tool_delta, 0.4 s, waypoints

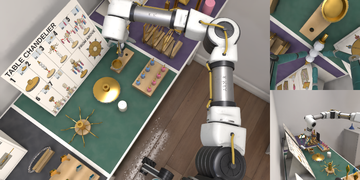R -69 1000 615, 3 90 43, -94 -13 33, 48, tips 0 -30 200, 27 15 200, -26 15 200. Base. Camera 1078, -1 94 34, 100 1 0

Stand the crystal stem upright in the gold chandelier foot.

R499501539500499499500t500500500i500500500m500500500 B500500500
